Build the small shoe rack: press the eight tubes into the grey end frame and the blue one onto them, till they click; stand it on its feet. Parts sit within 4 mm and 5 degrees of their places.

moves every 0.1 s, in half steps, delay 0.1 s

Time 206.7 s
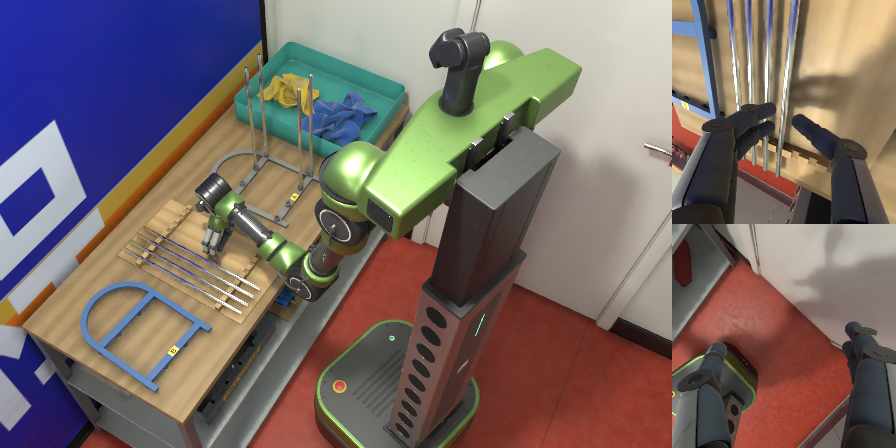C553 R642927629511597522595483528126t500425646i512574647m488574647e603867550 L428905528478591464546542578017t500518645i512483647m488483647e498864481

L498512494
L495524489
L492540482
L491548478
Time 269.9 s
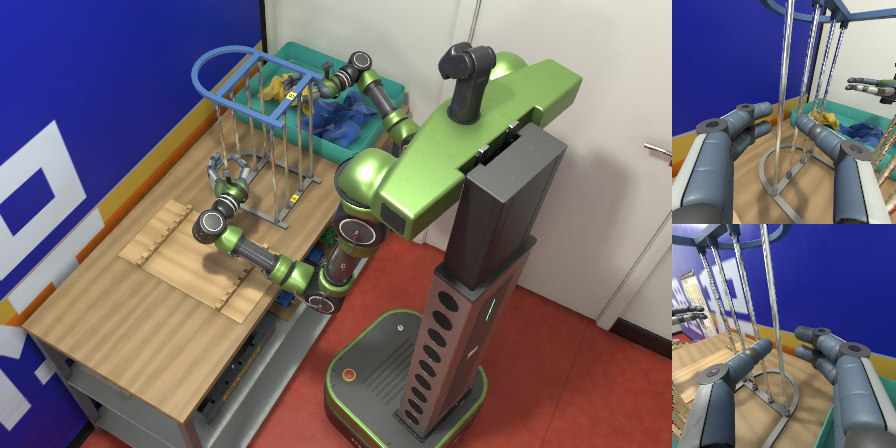C553 R478853638401500483483500599024t500479646i512520647m488520646e577869595 L437853568479500598598501521025t500522645i512479647m488479646e508882482

R473498464 L473498464 B502483500
R473498462 L473500462 B502483500
R473498464 L473498462 B502483500
R473498464 L473498462 B502483500
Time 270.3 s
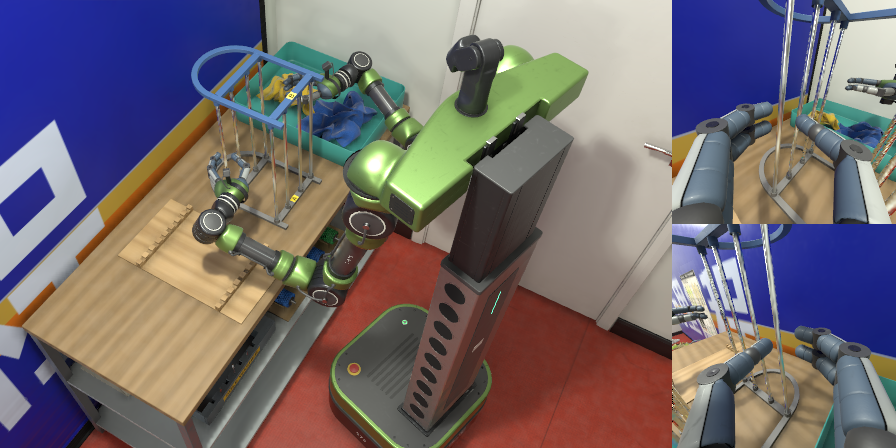C553 R478853638401500483483500599024t500479646i512520647m488520646e581870597 L437853568480500598598501520025t500522645i512479647m488479646e510881487

R473498462 L473498464 B502483500
R475500463 L476498465 B502484500
R476500465 L476500465 B502485500
R477500466 L477500466 B502486500
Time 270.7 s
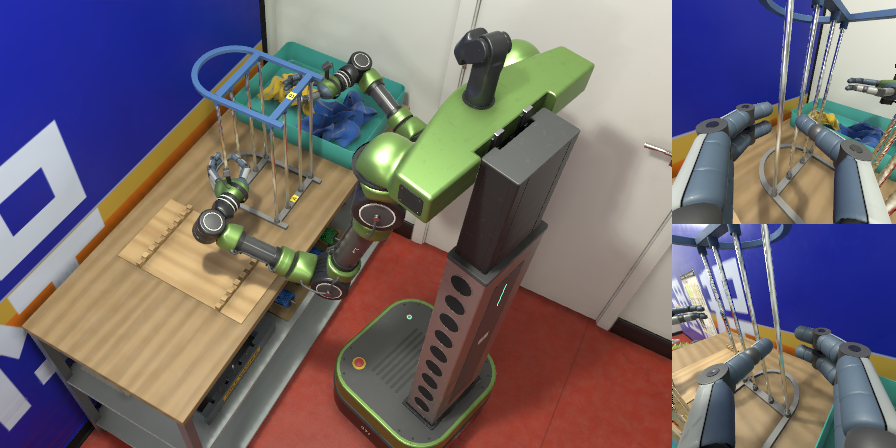C553 R478853638401500483483500599024t500479646i512520647m488520646e584871600 L437853568480500598598501520025t500522645i512479647m488479646e511881491

R478498468 L477498466 B502486500
R480498469 L478498470 B502487500
R482498473 L480498474 B502488500
R484498474 L483498475 B502489500
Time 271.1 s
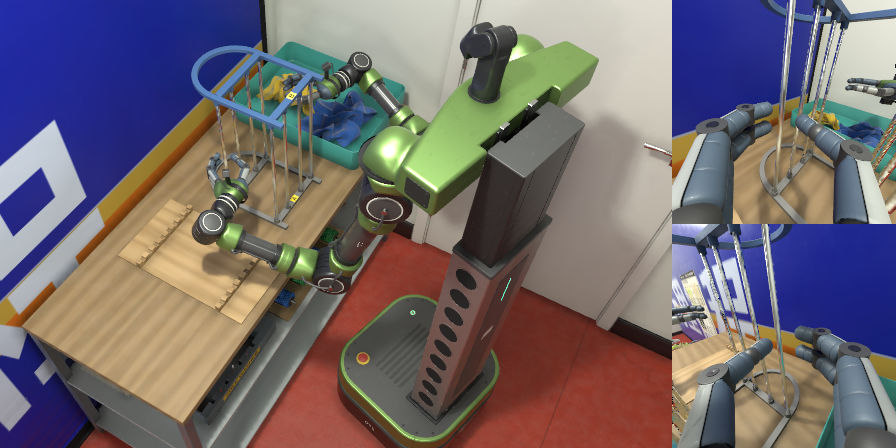C553 R478853638401500483483500599024t500479646i512520647m488520646e587872602 L437853567479500598598501521025t500522645i512479647m488479646e512880495

R485498476 L486498478 B501490500
R487498480 L487498480 B501492500
R490498482 L490498482 B501494500
R491498484 L492498486 B501495500
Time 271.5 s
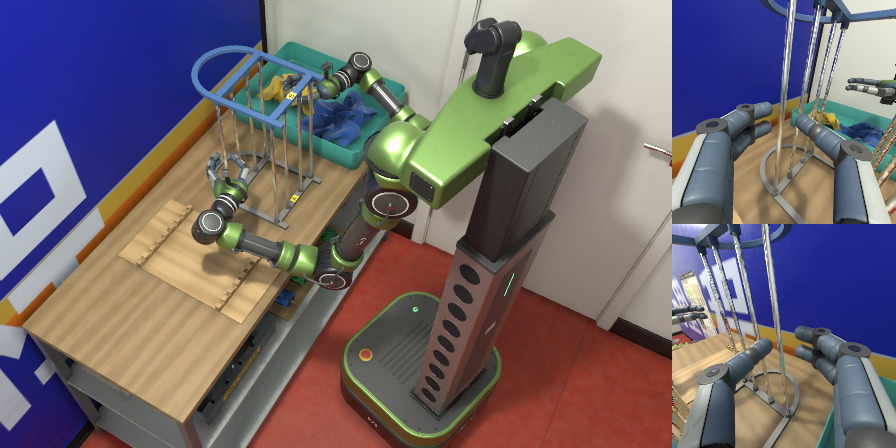C553 R478853638401500483483500599024t500479646i512520647m488520646e589872604 L437853567479500598598501521025t500522645i512479647m488479646e513879498

R493500488 L493500490 B500496500
L497498493
B500499500
hold
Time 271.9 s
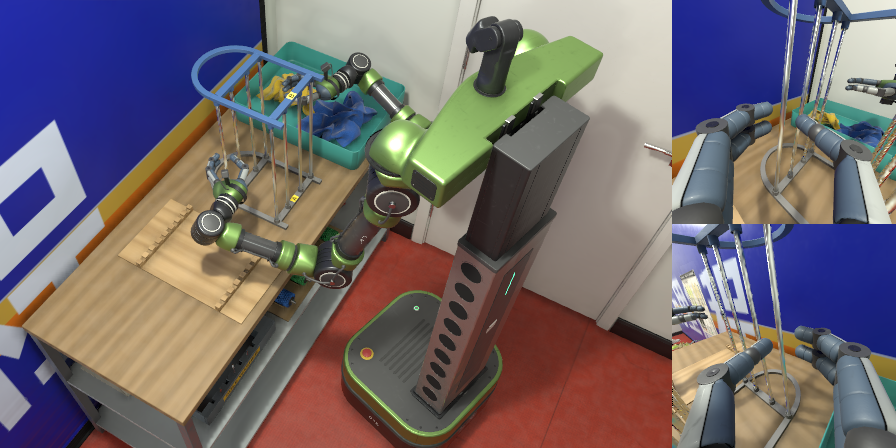C553 R477853637401500483483500599024t500479646i512520647m488520646e589872605 L436853567480500598598501520025t500522645i512479647m488479646e513879499

hold
hold
R491500499500492500500t500501500i500499500 L501498513t500497500i500503500m500503500
R479500496500484500500t500507498i500495499m500496499 L498498525t500492497i500507498m500506498
R456500495500470500500t500503500i500497500m500498500 L494500546500502500500t500498500i500503500m500503500
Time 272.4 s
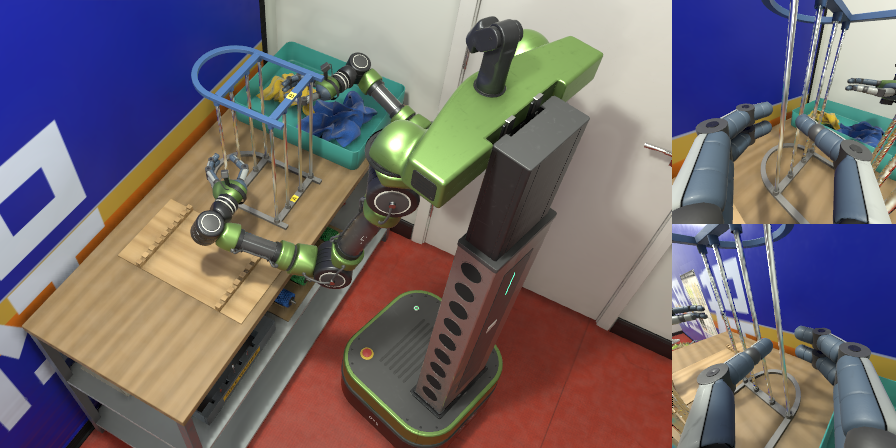C553 R477853637402500482482500598024t500479646i512520647m488520646e589872605 L436853567479500598598501521024t500521645i512480647m488480646e512879499

R440498491500460500500t500508497i500494498m500494498 L491500560t500491497i500507498m500507498
R429498487500458500500t500499501i500501500m500500501 L490500568t500482493i500514495m500514495
R430498484500462500500t500498501i500501500 L489500566t500498500i500502500m500502500
R441496480500474500500i500502501 L491498556t500508503i500494502m500495502
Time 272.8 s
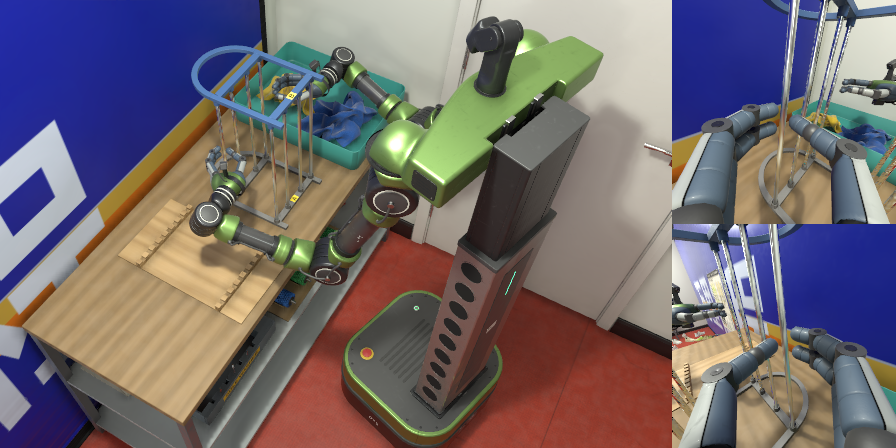C553 R468853635406500465465500594013t500485644i512515646m488516645e578862613 L435853575480500598598501520006t500511642i512488644m488488644e510878502

R454496479 L495498544t500513505
R473496483 L499498529i500494502
hold
hold
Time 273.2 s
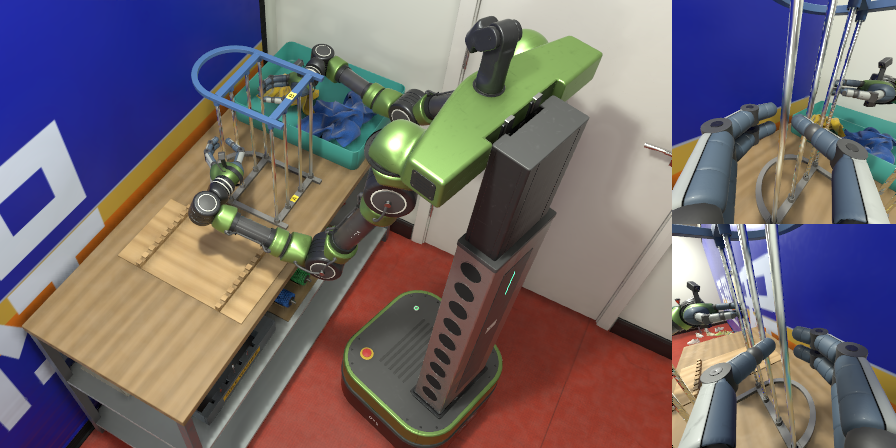C553 R460853632411500454454500589018t500482646i512517647m488518647e568853618 L433853583480500598598501520017t500518645i512483646m488484646e508877504

hold
hold
R502498499
hold
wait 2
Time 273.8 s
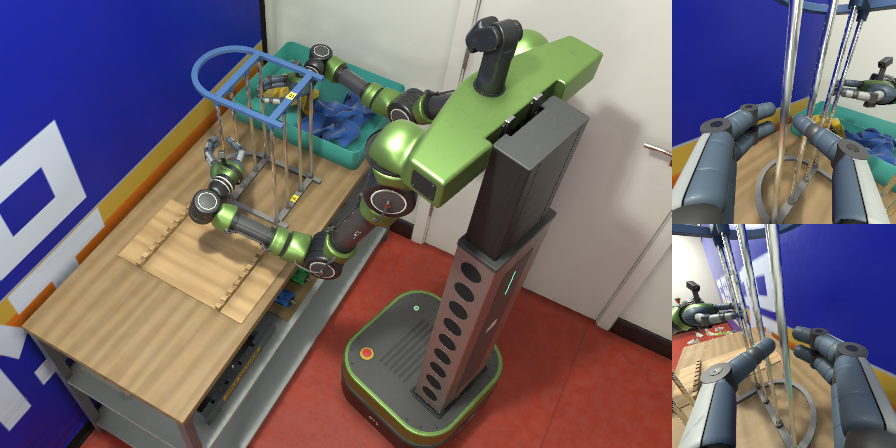C553 R459853632411500454454500589019t500482646i512517647m488518647e568852618 L433853584480500598598501520019t500519645i512482647m488483646e507877505

R504498500 L505498502
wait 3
L502496499
hold
hold
Rt500505500i500495500m500495500 L502498499t500496501i500505500m500504501
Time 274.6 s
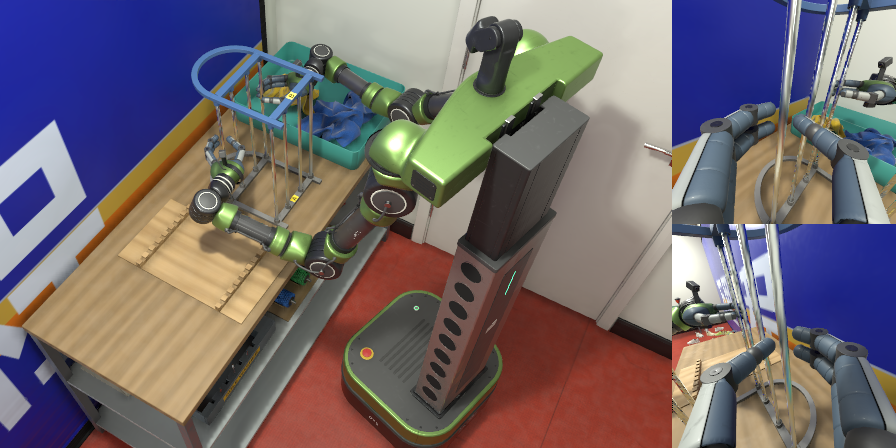C553 R459853632411500454454500589019t500482646i512517647m488518647e568852618 L433853584480500598598501520019t500519645i512482647m488483646e508877505

hold
Rt500505500i500495500m500494500 Lt500495500i500505500m500505500
Rt500505500i500495500m500494500 L502498499t500494500i500506500m500506500
R504498500t500505500i500495500m500494500 Lt500494500i500505500m500506500
